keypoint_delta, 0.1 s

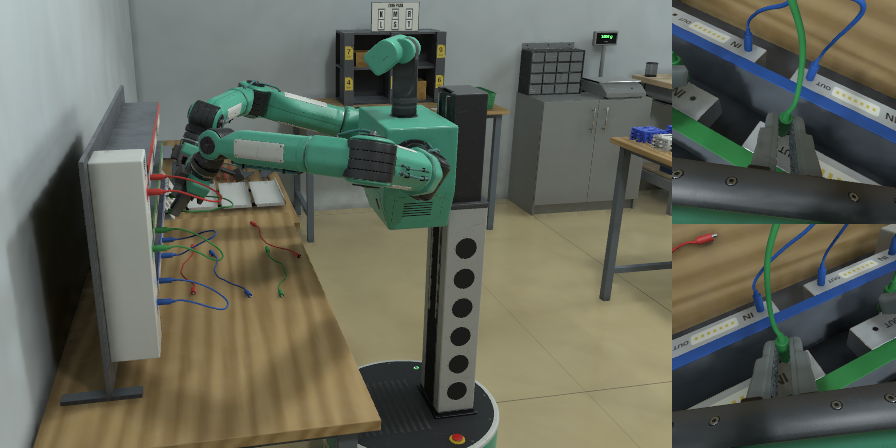R -405 527 1730, -34 85 -41, 19 -36 -91, 12. L -378 528 1601, -56 80 22, 18 37 -91, 12. Base. Camera 822, 0 33 94, 100 0 0

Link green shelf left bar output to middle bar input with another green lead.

R492498493502494488498502509 L492498507494493510498501489 B500500500
